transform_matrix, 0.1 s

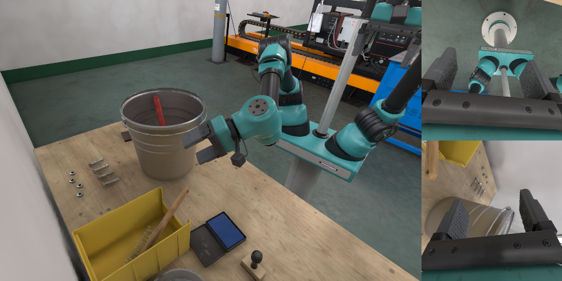R 858 -93 252, 70 -54 -48, 51 -10 85, 76. L 503 168 488, 0 0 -100, -9 -100 0, 94. Camera 1200 247 632, -62 -52 -59, -67 74 5
right matrix: 0.505 0.509 0.697 0.858 0.839 -0.100 -0.535 -0.093 -0.203 0.855 -0.478 0.252; gripper: 0.076
left matrix: 0.996 -0.085 0.001 0.503 -0.085 -0.996 -0.002 0.168 0.001 0.002 -1.000 0.488; gripper: 0.094

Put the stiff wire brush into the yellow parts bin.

done
